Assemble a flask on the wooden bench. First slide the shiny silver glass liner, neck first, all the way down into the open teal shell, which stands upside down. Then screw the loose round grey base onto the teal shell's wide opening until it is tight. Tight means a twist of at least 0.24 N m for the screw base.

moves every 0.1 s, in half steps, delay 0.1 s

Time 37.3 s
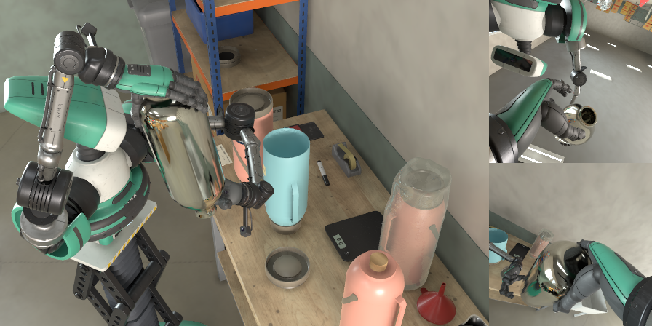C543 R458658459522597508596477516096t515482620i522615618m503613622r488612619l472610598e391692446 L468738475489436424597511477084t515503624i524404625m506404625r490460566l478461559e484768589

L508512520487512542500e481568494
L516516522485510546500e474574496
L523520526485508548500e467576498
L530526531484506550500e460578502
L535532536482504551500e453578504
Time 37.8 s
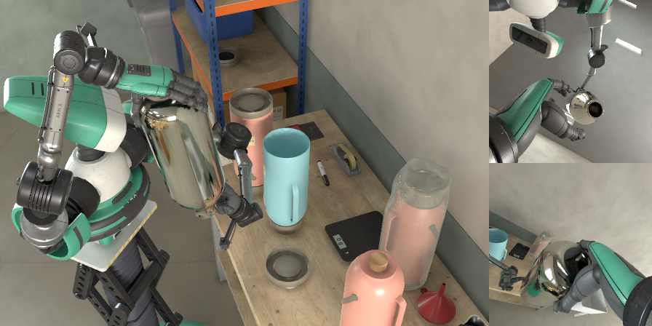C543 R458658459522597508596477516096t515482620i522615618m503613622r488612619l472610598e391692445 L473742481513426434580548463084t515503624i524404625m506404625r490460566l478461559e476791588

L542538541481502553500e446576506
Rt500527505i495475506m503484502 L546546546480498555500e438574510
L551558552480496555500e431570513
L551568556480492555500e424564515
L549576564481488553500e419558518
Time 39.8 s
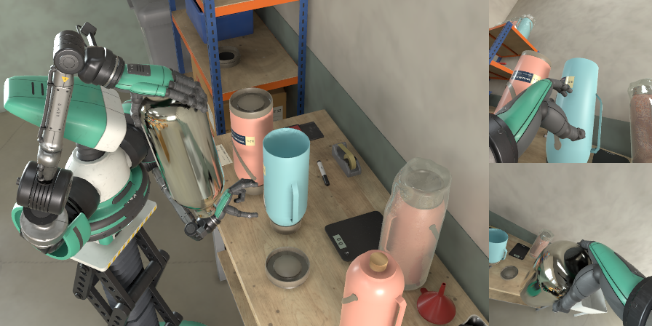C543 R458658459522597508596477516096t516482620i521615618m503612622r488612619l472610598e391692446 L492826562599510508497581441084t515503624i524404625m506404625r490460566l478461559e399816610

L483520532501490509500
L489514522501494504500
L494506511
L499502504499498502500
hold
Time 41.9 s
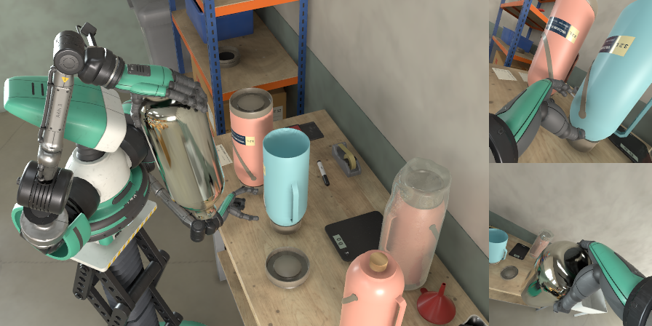C543 R458658459522597508596477516096t515482620i521615618m503612622r488612619l472610598e391692446 L494847573595529511502529404084t515503624i524404625m506404625r490460566l478461559e393819601

L507528511465496504500
L508526509470496503500e500498500
L508520509474496502500
L506514506480496502500
L501510504489498503500
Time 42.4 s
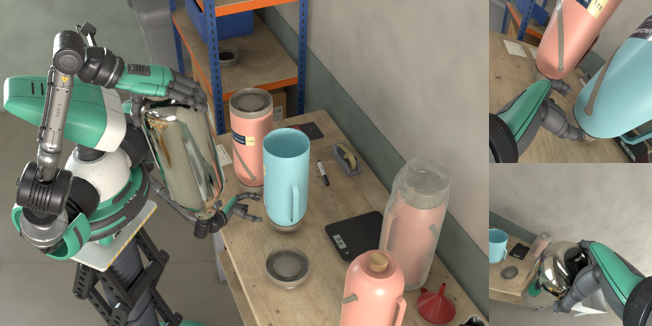C543 R458658459522597508596477516096t515482620i521615618m503612622r488612619l472610598e390692445 L496853576594533506505504400084t515503624i524404625m506404625r490460566l478461559e392819600

L499504502496500501500
hold
L500498500500500500500
hold
hold
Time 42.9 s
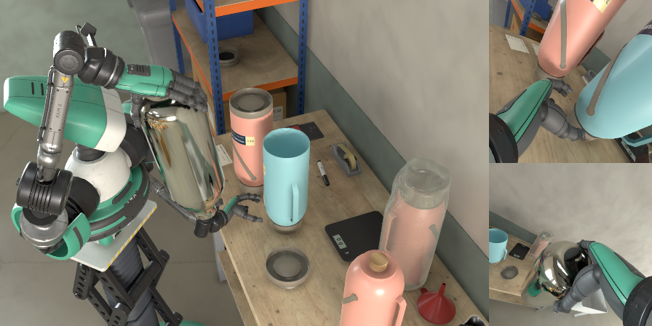C543 R458658459522597508596477516096t515482620i521615618m503612622r488612619l472610598e390692445 L496854576594534506506500400084t515503624i524404625m506404625r490460566l478461559e392819600

Lt500504500i499494499m500498500r500500501
Lt499515497i499483494m500489497r499498516l501501507
Lt499525490i498475488m499481493r497475542l499494529
Lt502528483i498476486m498472486r495435545l495461545
Lt501519486i498481487m498480489r497412521l488423525
Lt500509491m499487491r500431498l490422497
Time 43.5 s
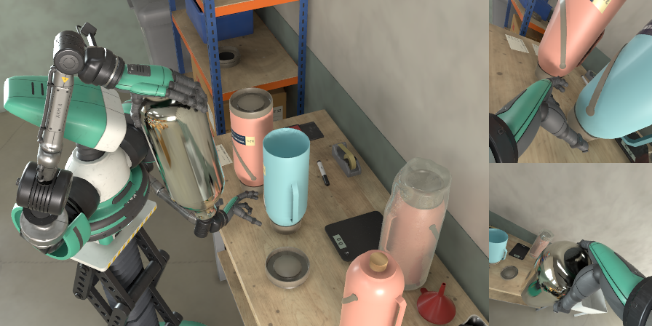C543 R458658459522597508596477516096t515482620i521615618m503612622r488612619l472610598e390692445 L496854576594534506506500400096t516531613i522378613m505380616r486422614l475444600e392819600

Lt499503496m500493494l496452481
Lr501490495l501482485
L499500502m500497498l501494493
R499498508500498500500t499527505 L503502503500502500500r500499499
R503502518500496500500 L509506505499506497500
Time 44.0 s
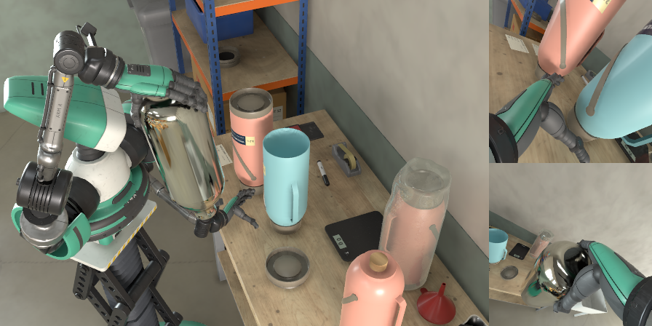C543 R458658459522597508596477516096t515482620i521615618m503612622r488612619l472610598e391692445 L496854576594534506506500400096t515536606i521370607m504370608r487369605l469376584e392819600

R509504530499494497500 L515510511499512496500
R512504540499490497500 L522514516499518496500
R517508552499486497500 L528518517500522494500
R520512563499484496500 L531520520498524493500
R523518572497482495500 L533520521498524493500
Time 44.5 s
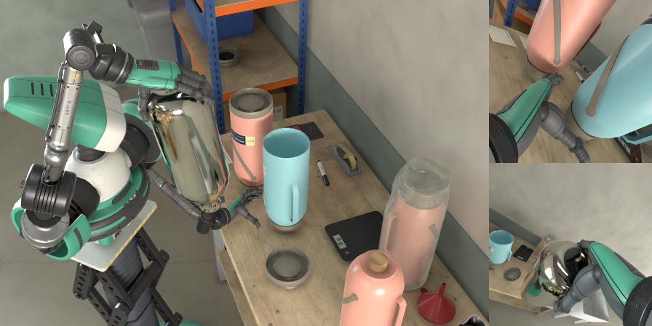C543 R462660469522597508594476525096t515482620i521615618m503612622r488612619l472610598e394694444 L502858579595529491491500400096t515536606i521370607m504370608r487369604l469375583e395816609

R525518579497480495500 L532520517500522494500
R528520583497480495500 L532514512500520494500
R528520583497480495500e522506516 L531510508499518496500
R526520582497480495500e523504520 L528506503499512497500
R526518582497480495500e525506527 L525502500501510498500
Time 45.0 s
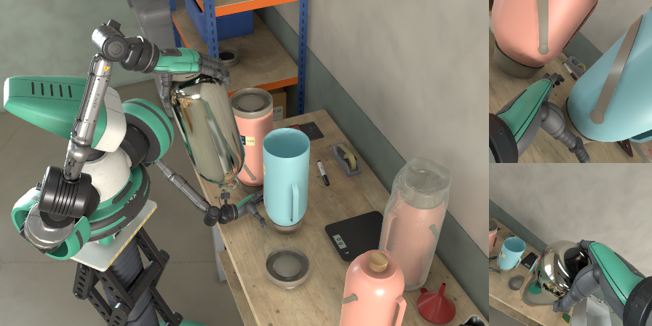C543 R469667491525597509586474543096t515482620i521615618m503612622r488612619l472610598e401696448 L511862582593524473472500404096t515536606i521370607m504370608r487369604l469375583e402813615

R527518580499480496500e528506532 L524502497500508500500
R527520580499480496500e529506534 L525500495500508500500
R526520582497480495500e528506538 L520500496500506500500
R527518580497480495500e526506544 L518500495500506500500
R524518575497480497500e521504545 L514498496
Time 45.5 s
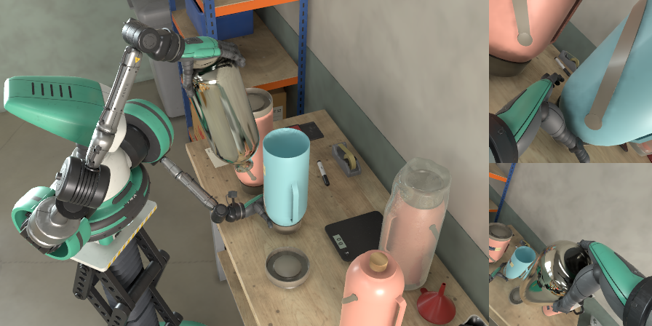C543 R477673514526596511576473559096t516482620i521615618m503612622r488612619l472610598e409698458 L517863581591523466465500406096t515536606i521370607m504370608r487369604l469375583e407814616

R521516566497484497500e510500541 L507498498501502498500i500503503m500503503r500503503l501502503
R516510554499488496500e502496534 L503500499i500509507m500508507r500508507l502506508
R512508542499490496500e499498529 Lt500499501i500508507m500507506r500507506l502504505
R507504530501492498500e499498523 Lt500493506i500502501m500501500l501504504
R505500518501494498500t496527505e500498515 Lt500490508i500501500m500499499r500503502l501502502
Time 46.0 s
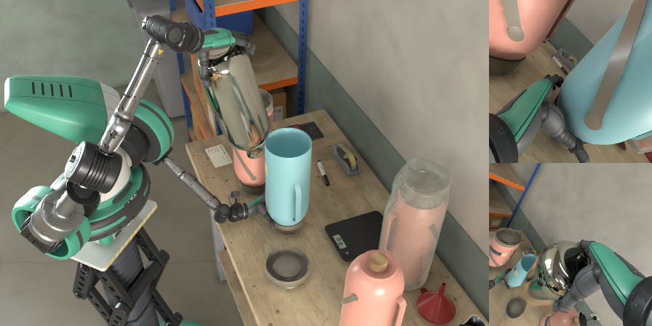C543 R483678529527596512566473570096t516482620i521615618m503612622r488612619l472610598e410697468 L519863580591523465464500407096t515536606i521378613m504376614r487376610l471380589e408814616

R502498507e498498506 Lt500490507i500501500m500500499r500502502l501502503
Lt500496503i500501500m500501500r500502502
Lt500498501
Lt500499501i499500500r500501501l500501501
Li500501501m500500501
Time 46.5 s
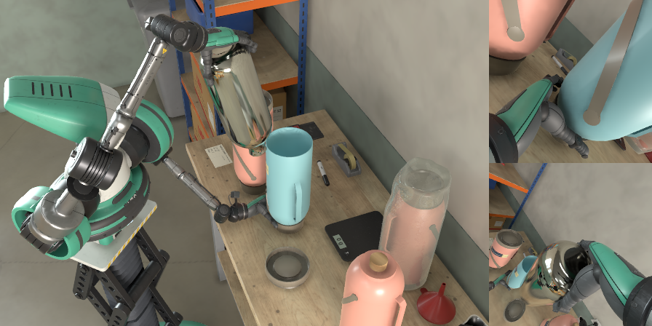C543 R483678531527595513565472571096t516482620i521615618m503612622r488612619l472610598e410697469 L519863580591523465464500407096t515526614i521378613m504376613r487379613l472384593e408814616

Lt500498502m500501501
Lt500497502i500502501r500501500
Lt500503498i500499500m500501501r500502501l500501501
R496494499 Lt500499500i500502502m500503503
Lm500503503
Lt500499501i500503503m500504504
Lt500501500i500502502m500503503
Lt500500501i500502501m500502500
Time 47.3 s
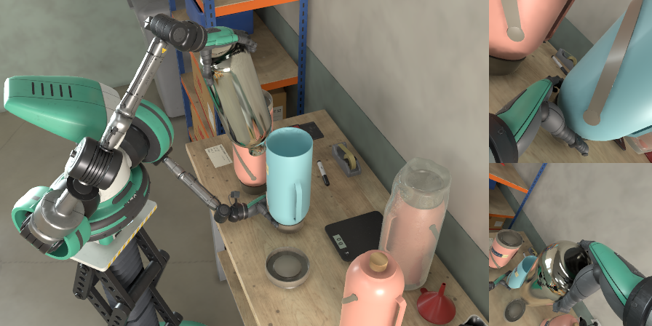C543 R483678531527595513565472571096t516482620i521615618m503612622r488612619l472610598e410697469 L519863580591523465464500407096t515525615i521381616m504380617r487381614l472385594e408814616

Lt500496502i500504502m500503501
L497498501498504499500t500501500i501500500m499500500l500499499
L497498503498508499500t500501499m500499500
L496500507499514497500t500502499i500498499
L498502508499520497500
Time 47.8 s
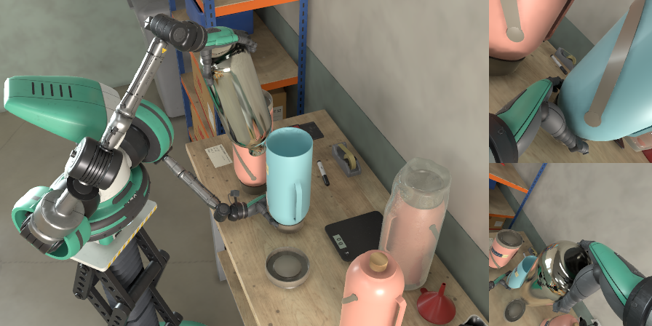C543 R483678531527596513565472571096t516482620i521615618m503612622r488612619l472610598e410697469 L519862580589522461460499408096t515525616i522382617m504381618r487381614l472385594e408812619

L499500508501522498500t500498501r500501501l500501500
L501500509499524497500t500494503i500503502m500502501e520468536
L502500507499520497500t500497502i500504503m500505503r500504503l500503503e522472530
L503500505501514498500t500496502i500504503r500504503
L502498501500508500500t500498501i500501500m500499500
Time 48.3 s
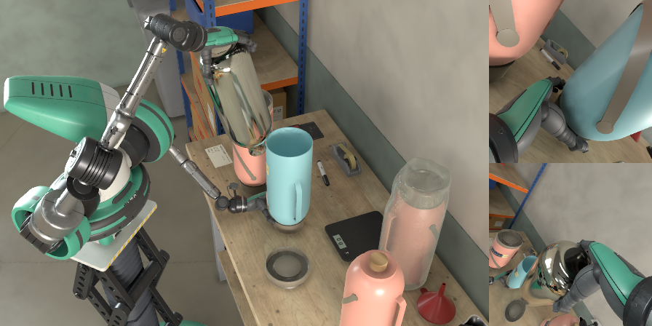C543 R483678531527596513565472571096t516482620i521615618m503612622r488612619l472610598e410697469 L519863582581520444443500418096t515521618i521385618m504384619r488383616l472388597e413805626

L500498500t500489504i500506502m500502500
Lt500502499i500501501m500501501
Lt500499501i500501501m500501501r500504502l500503502
Lt500491503i500504502m500503501
L500500500t501472505i500514504m500508502
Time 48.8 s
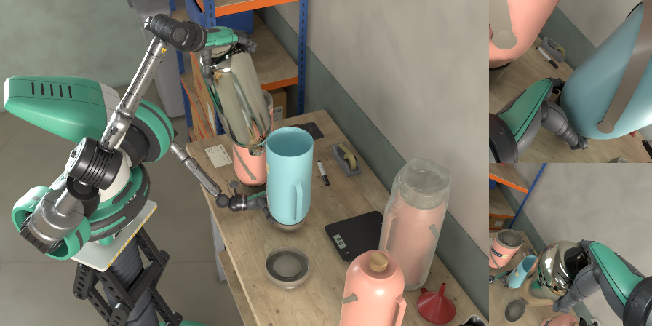C543 R483678531527595513565472571096t516482620i521615618m503612622r488612619l472610598e410697469 L519863582579520442441500419096t515518619i521388620m504385620r488387619l472390598e413804627

Lt500503499i500500501m500501501
Lt500503499i500499500m500498500r500502501l500502502
Lt500493502i500508503m500499500
Rt495527505i498475506m504485502 Lt501477504i500513503m500504500
hold
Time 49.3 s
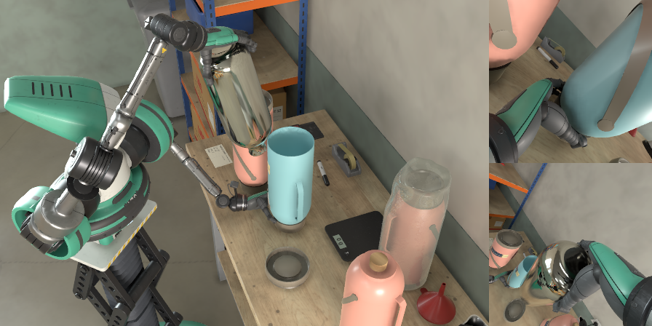C543 R483678531527596513565472571096t516482620i521615618m503612622r488612619l472610598e410697469 L519863582579520442441499419096t515512622i521390622m504388621r488391620l472393601e413804627

Lt501481503i500511503m500504501r500501501l500502501
Lt500485503i500513504
Lt500486502
Lt500487502i500513504r500501500
Lt500488502i500511504m500501501
Lt500490502i500509503
Rt498527505i496475506 L499498497t500493502i500508503m499500500
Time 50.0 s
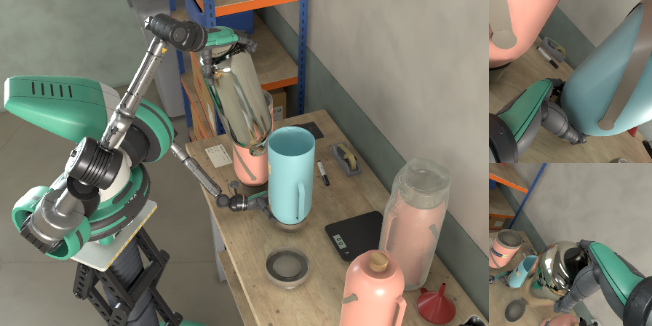C543 R483678531527596513565472571096t514482619i522615618m504612622r488612619l472610598e410697469 L519863582579520442441499419096t514509623i521389621m504391622r488393621l472395602e413804627

L495498496t501495502i500507503m500499500
L492498493t501496501i500506502
L488498490t501497501r500501501
L485498487t500499500i500505502l500501501
L482498484t501500500m500499500
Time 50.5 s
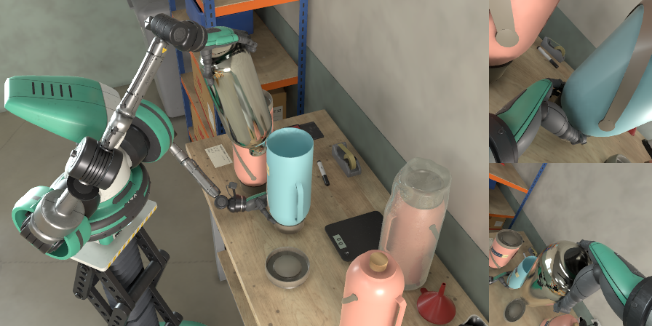C543 R483678531527596513565472571096t514482620i522615618m504612622r488612619l472610598e410697469 L517863581579520442441499419096t515511623i521390622m504390622r488393621l472395602e412805626

L480498479t501501500i501503502
L476498476i501503501
Rt499527505m503484502 L474498475t500501500i501502501m500499500
L474500477i500500499
L474498477m500499500
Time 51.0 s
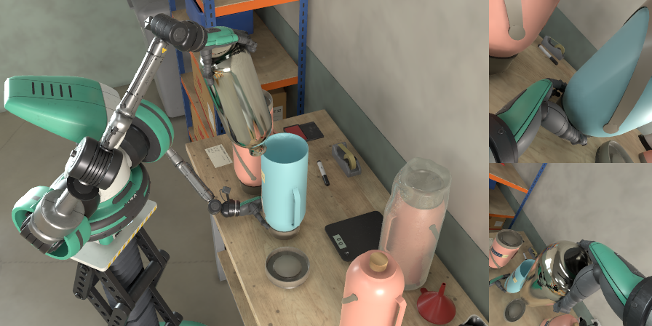C543 R483678531527596513565472571096t515482620i522615618m504612622r488612619l472610598e410697469 L511863574579520442441499419096t515513622i521391622m504389623r488394622l472396603e408806625

L474498475t500503499i500499500m500500501r500496498l500496497
L474500475
L476500476r500496498
L476498478i501503501m500501500l500498499
L478498478
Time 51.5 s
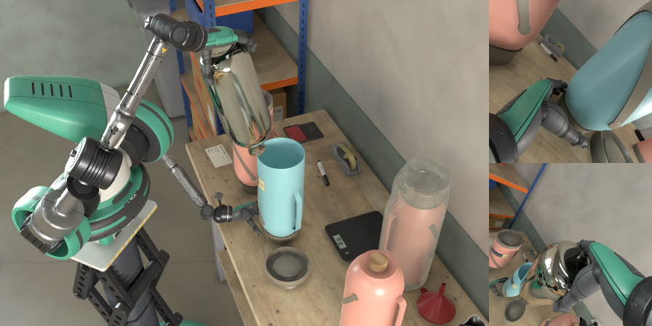C543 R483678531527596513565472571096t516482620i522615618m504612622r488612619l472610598e410697469 L505863568579520442441499419096t515516621i521388621m504389623r488390620l473395602e405807623

L481498481i500503501
L486498485l499497498
L489500488
L492500491i501502501
Li501503501
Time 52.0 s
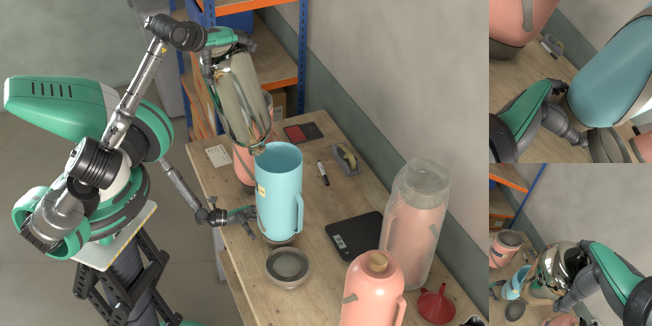C543 R483678531527596513565472571096t516482620i522615618m504612622r488612619l472610598e410697469 L501863564579520442441499419096t515516621i521390622m504390623r488389620l472393600e402808621

hold
L498498499
Li500501500
Li500500499
hold
R499500502 Li500498500
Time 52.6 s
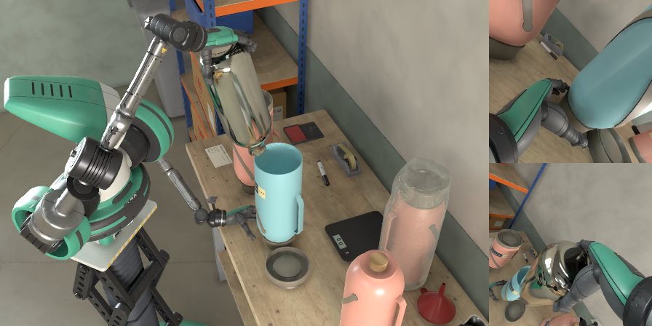C543 R483678531527596513565472571096t516482620i522615618m504612622r488612619l472610598e410697469 L500863564579520442441499419096t515516621i521393622m504390623r488389620l472393600e402808621

R503506509501498498500 Li500498500
R509514518501498496500e500500494
R515524526502498494500e499498491
R519532533502498494500e500500494
R523538541502496494500e500500500
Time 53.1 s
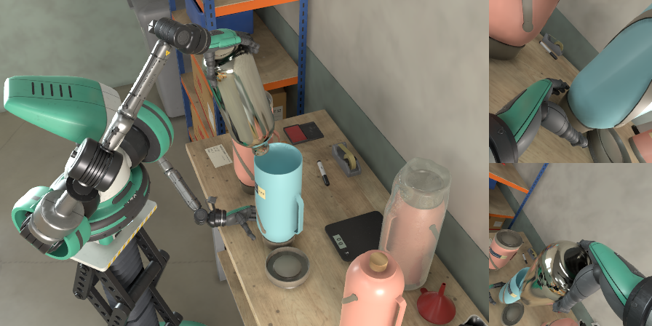C543 R486683536529595514563470572096t516482620i522615618m504612622r488612619l472610598e411698467 L500863564579520442441500419096t515516621i521391622m504390623r488389620l472393600e402808621

R523542541502496494500e497498501
R521544538502496494500e496500499
R517544531504498495500e501502492
R511544525504500495500
R509538518504500495500
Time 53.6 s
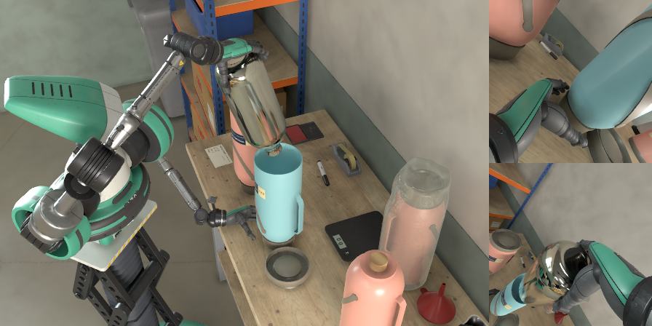C543 R492696546532593516560467573096t516482620i522615618m504612622r488612619l472610598e411698466 L500863564579520442441499419096t515516621i521391622m504390623r488389620l472393600e402808621

R506532513
R503524509
R502516507501500498500
R501504504
hold
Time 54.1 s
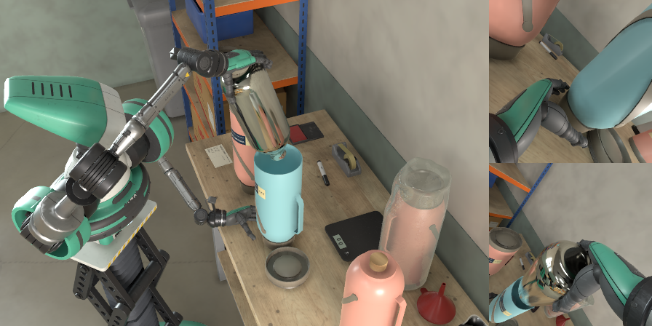C543 R494704549534593517559465573096t516482620i522615618m504612622r488612619l472610598e412699465 L500863564579520442441499419096t515516621i521391622m504390623r488389620l472393600e402808621

R496496499501500498500
hold
hold
R500502500
R504510501
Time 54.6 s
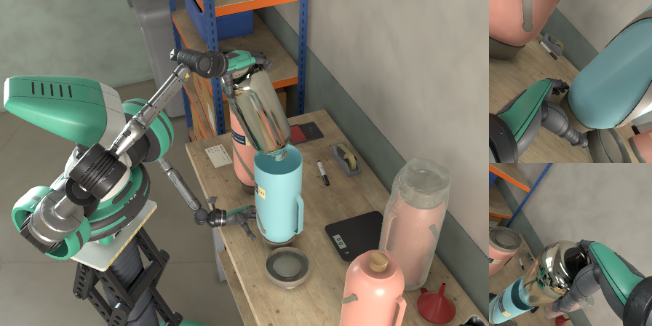C543 R494704549534592517559465573096t516482620i522615618m504612622r488612619l472610598e412699464 L500863564579520442441500419096t515516621i521391622m504390623r488389620l472393600e402808621

R505524504
R509536505e502504492
R511548506e504506493
R513554506e509508492
R514556509e510510495
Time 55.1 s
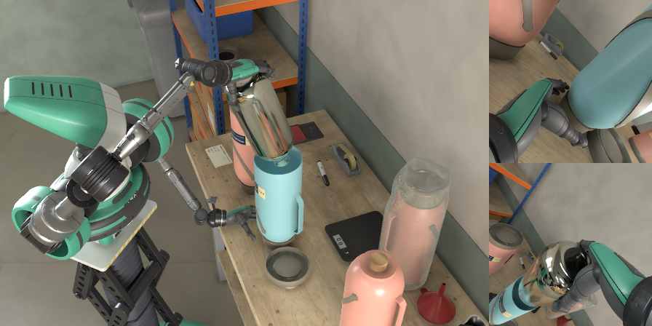C543 R497714551534592517559465573096t516482620i522615618m504612622r488612619l472610598e414701463 L500863564579520442441499419096t515516621i521391622m504390623r488389620l472393600e402808621

R514556509
R514556509500500500500e522522497
R518552510499500502500
R522546511498500506500
R523542514496500507500
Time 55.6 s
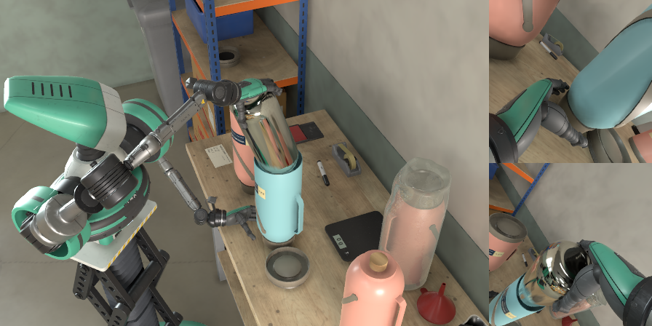C543 R502731553533593516560467573096t516482620i522615618m504612622r488612619l472610598e420707464 L500863564579520442441500419096t515516621i521391622m504390623r488389620l472393600e402808621

R524542516495500509500
R526542517495500509500
R524548516493500510500
R526568517493498510500t502536505i499482505m501490500e531544529
R530586518493498510500 L506504502498500499500
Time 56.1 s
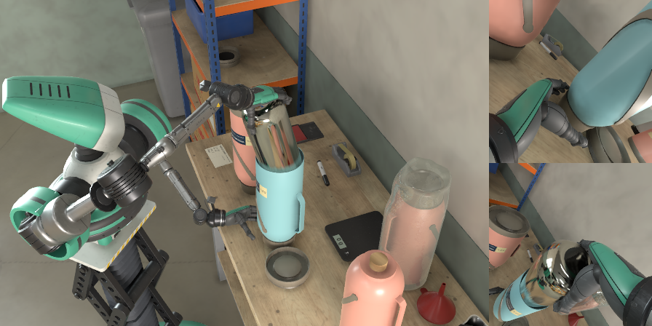C543 R506737556526596512562474574096t515483620i521616617m503613622r488612619l472610598e425712471 L500862564579520442441500419096t515516621i521390622m504390623r488389620l472393600e402808621

R515502505500500500500e501500498 L510506503499500502500
R515498505 L513506504
hold
hold
Rt499535504i498481507m501489502
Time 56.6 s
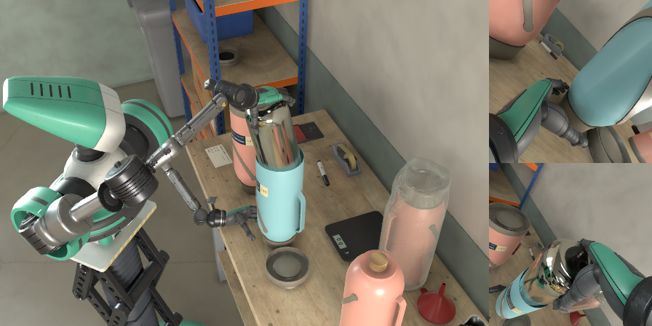C543 R510738557523597511563476574096t517485621i522617616m503614620r488612619l472610598e427715473 L501863564579520442441499419096t515516621i521390622m504390623r488389620l472393600e402808621

R492496499
L496498499
R499492497 L498498499
L502500501
hold
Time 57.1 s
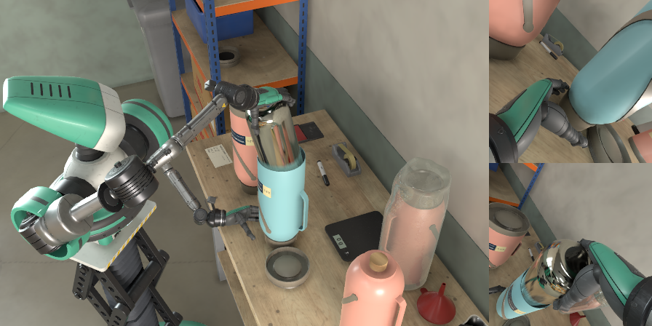C543 R509739557524596512563476574096t516485621i522618616m503615620r488612619l472610598e427715472 L500862564579520442441499419096t515516621i521390622m504390623r488389620l472393600e401808621

R500496500502500501500
R498496499t499535504i499480507
R501498498502500501500
R506498496503502503500
R510500495504504506500
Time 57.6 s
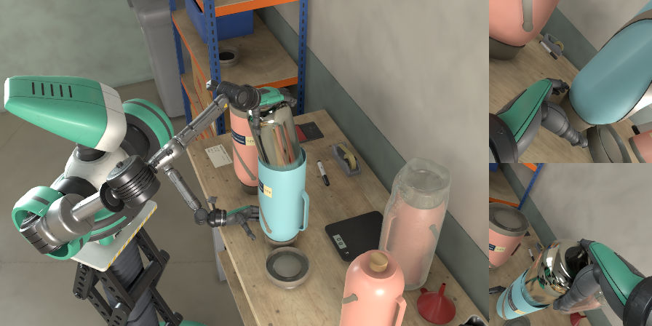C543 R510739557523597512563476574096t515485621i523618616m503615620r488612619l472610598e427716473 L500863564579520442441499419096t515516621i521390622m504390623r488389620l472393600e402808621

R512504495504504506500
R512504495503502505500
R512502495503502505500
R512504495503504505500
R509508497503506505500
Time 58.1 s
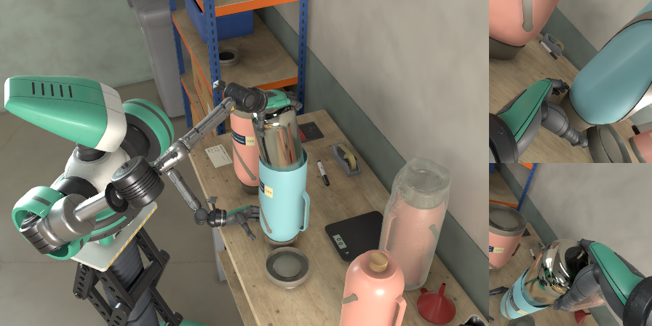C543 R513741555517598514567478571096t515485621i523618616m503615620r488612619l472610598e429719476 L500863564579520442441499419096t515516621i521390622m504390623r488389620l472393600e402808621

R509510497503506505500
R509514497503506505500e503502509
R508522501503506505500
R506528502501508503500
R504534501499508502500
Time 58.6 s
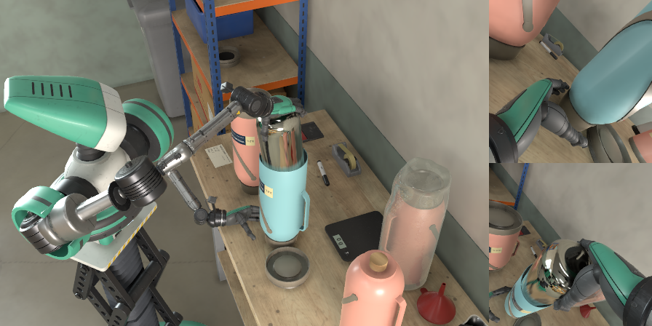C543 R516746555512598515572481567096t515485621i523618616m503615620r488612619l472610598e430721478 L500863564579520442441499419096t515516621i521390622m504390623r488389620l472393600e402808621

R504536501499506502500
R504538501499504502500
R504542501499504502500
R503544503e514528494
R503544503500500500500i497481506m502488502e517536493
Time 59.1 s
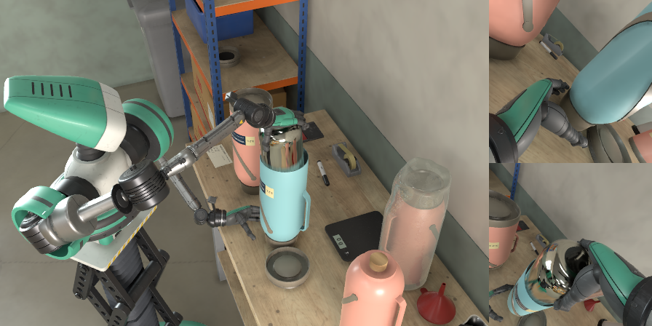C543 R517758556511599512576484563096t515485621i523618616m503615620r488612619l472610598e432726477 L500863564579520442441499419096t515516621i521390622m504390623r488389620l472393600e402808621

R503544503499500502500
R503542503
R501538503e513528494
R502534501500500500500e512528495
R503526499e507516498
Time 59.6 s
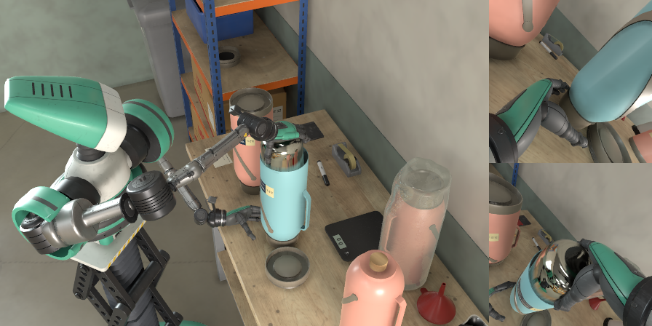C543 R518771556509599511576486563096t515485621i522618616m503615620r488612619l472610598e435734476 L500863564579520442441499419096t515516621i521390622m504390623r488389620l472393600e402808621

R500518500
R497512501
R497506501
R500504500
hold
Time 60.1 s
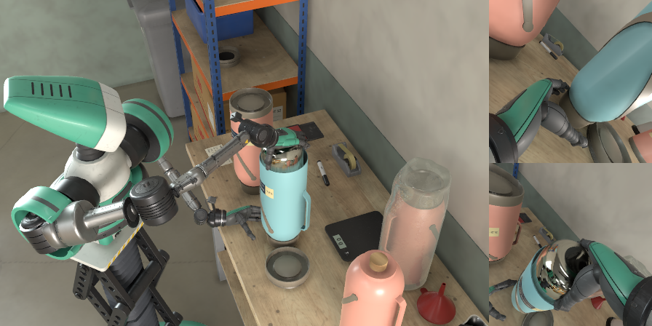C543 R518775556509599511576486563096t514485621i522618616m503615620r488612619l472610598e436735476 L500862564579520442441499419096t515516621i521390622m504390623r488389620l472393600e402808621

hold
R503502503503500499500t502535504
Rt501530504i497483506m502490502
Rt501526504i497485506m502491502
Rt501524504i497486505
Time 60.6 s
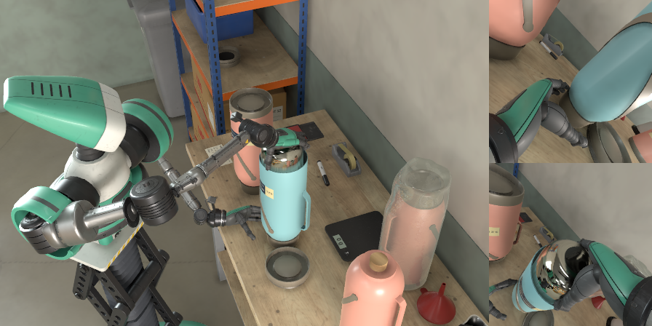C543 R518775556508599511576487563096t515485621i522618616m503615620r488612619l472610598e436736476 L500862564579520442441499419096t515516621i521390622m504390623r488389620l472393600e402808621

Rt501522504i497487505m502492502
Rt501516504i498489505m502493502
Rt501513503i498491504m502494501
R502500501t501510502i498493503m502496501
Rt500509502i498495502m502497500
R500502500501500498500t499505502i499498501m501499500
Rt500500501i500500501m500501500
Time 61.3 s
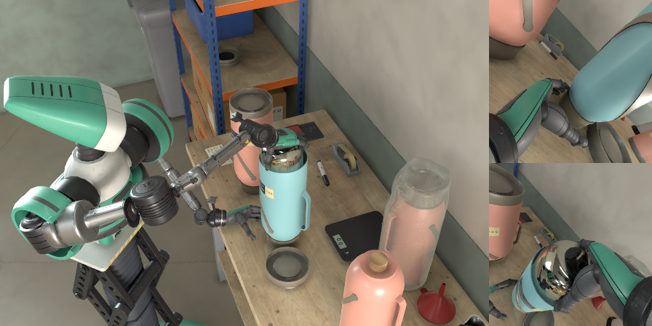C543 R518775556508599511576487563096t515483619i522617616m503614620r488612619l472610598e436736476 L500863564579520442441499419096t515516621i521390622m504390623r488389620l472393600e402808621

R502502501503500499500i500500501m500499500
Rt501499500i501501500m499500500
R503504499t501499499i500501499m500501499r500502499l500501499
Rt500499498i500501498m500503498l500502498
Rt501499498i500500499r500502499
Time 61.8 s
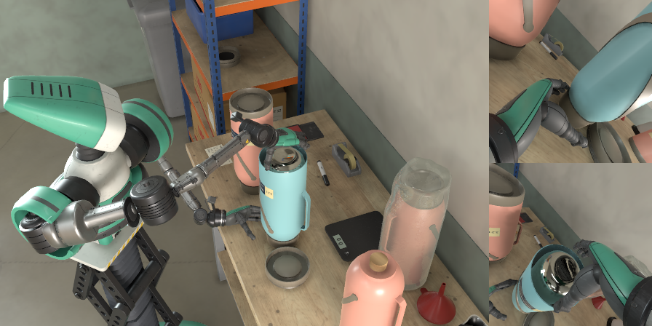C543 R518775557508599511576487563096t514481619i522618617m503615620r488613618l472610598e436736476 L500863564579520442441499419096t515516621i521390622m504390623r488389620l472393600e402808621

Rt500499499i500498501r500501499
Ri500497502
Rt500499500i500496503
hold
hold
